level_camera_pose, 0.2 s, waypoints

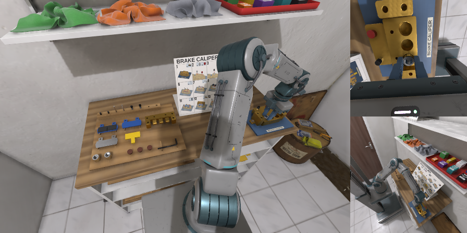R 465 546 488, 0 100 0, 26 0 -97, 24. Base. Head -15 49. Camera 610, 0 75 66, 100 0 0
R616636372500600500526500403024 B500500500 E500500

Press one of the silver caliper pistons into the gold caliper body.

R616637372500600500526500403001 E501500
